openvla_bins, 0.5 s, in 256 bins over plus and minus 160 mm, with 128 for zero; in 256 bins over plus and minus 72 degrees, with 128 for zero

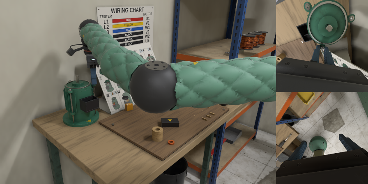R 898 -339 1266, 0 93 38, 96 -11 27, 110. L -189 -49 967, 0 92 38, -24 -37 90, 15. Base. Camera 1296, 0 -93 -38

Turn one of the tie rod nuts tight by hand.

128 128 128 128 128 128 255 128 127 128 128 122 125 17 128 128 128
